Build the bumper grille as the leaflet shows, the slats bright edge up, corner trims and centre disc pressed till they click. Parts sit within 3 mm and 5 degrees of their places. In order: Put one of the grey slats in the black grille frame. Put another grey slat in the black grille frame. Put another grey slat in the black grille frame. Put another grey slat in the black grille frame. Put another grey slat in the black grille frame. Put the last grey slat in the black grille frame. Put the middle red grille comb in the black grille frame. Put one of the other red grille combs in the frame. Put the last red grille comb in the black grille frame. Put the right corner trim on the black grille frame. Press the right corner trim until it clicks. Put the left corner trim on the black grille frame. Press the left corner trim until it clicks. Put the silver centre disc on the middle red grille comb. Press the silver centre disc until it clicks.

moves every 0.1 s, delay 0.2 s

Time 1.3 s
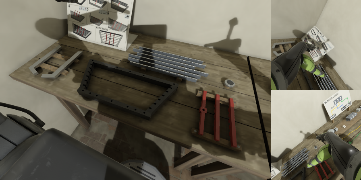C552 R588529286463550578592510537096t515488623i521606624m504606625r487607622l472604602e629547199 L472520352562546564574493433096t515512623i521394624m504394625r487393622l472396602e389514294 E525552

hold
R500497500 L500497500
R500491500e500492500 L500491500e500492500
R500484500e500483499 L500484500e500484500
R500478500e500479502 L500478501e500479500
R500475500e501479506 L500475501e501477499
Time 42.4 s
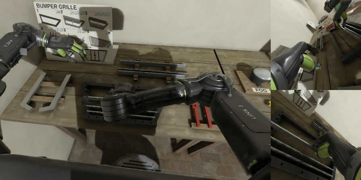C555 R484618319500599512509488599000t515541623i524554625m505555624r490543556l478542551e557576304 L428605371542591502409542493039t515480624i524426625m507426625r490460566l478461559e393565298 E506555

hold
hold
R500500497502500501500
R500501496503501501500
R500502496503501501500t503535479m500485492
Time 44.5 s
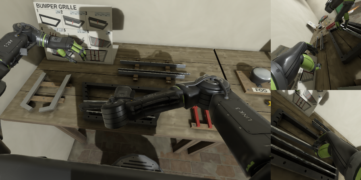C555 R483620318499599516510484598000t513542622i522554625m508556626r490543556l478542551e556578303 L428605371542591502409542493039t515480624i524426625m507426625r490460566l478461559e393566298 E506555

hold
Rt508534480m498481488
Rm502479487
R500498499501502500500
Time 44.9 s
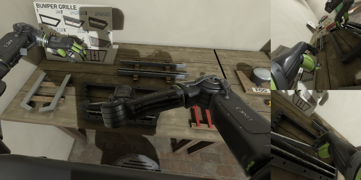C555 R483619318499599516510484598000t510542622i525552624m502557626r490543556l478542551e556578303 L428605371542591502409542493039t515480624i524426625m507426625r490460566l478461559e393566298 E506555

R500498499502504499500t510534480i494485492m499480488
R499498498504507499500
R499498498505510499500e482492503
R498497498505511499500e476470510
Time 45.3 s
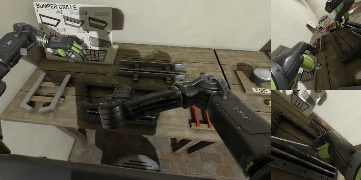C555 R483619318500598519516481597000t511542622i528550624m506557626r490543556l478542551e553579303 L428605371542591502409542493039t515480624i524426625m507426625r490460566l478461559e393565298 E506555

R498497499505510499500t511535480m499479488e474460511
R499497499504508499500e478469506
R501497499503506500500t511535479i492485492m499479487e486479503
R502498499501503500500
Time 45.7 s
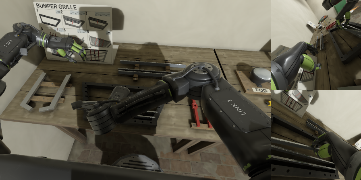C555 R482618318505597525528474592000t511542622i528550624m506557626r490543556l478542551e546568306 L428605371542591502409542493039t515480624i524426625m507426625r490460566l478461559e393565298 E506555

hold
Rt513535480i498484492
hold
R500499498
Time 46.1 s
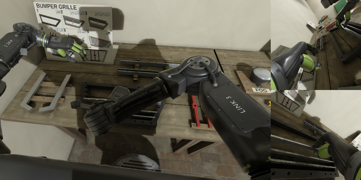C555 R482618318506596526532473591000t510542622i520553624m505557625r490543556l478542551e542563307 L428605371542591502409542493039t515480624i524426625m507426625r490460566l478461559e393566298 E506555

R500501498500501500500
R500503499500503501500
R500504499
R501504499500502501500
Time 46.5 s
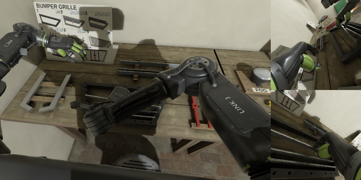C555 R482619318506596526533473591000t510542622i517554624m505556625r490543556l478542551e542564307 L428605371542591502409542493039t515480624i524426625m507426625r490460566l478461559e393566298 E506555

R501504499
R501504499t514535479
R501503499
R501503499
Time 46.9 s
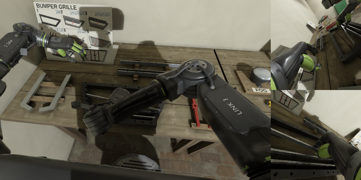C555 R482621318506596526536474590000t510542622i517554624m505556625r490543556l478542551e541566306 L428605371542591502409542493039t515480624i524426625m507426625r490460566l478461559e393566298 E506555

R501503499e501505499
Ri502481491m500483490e501505499
hold
hold
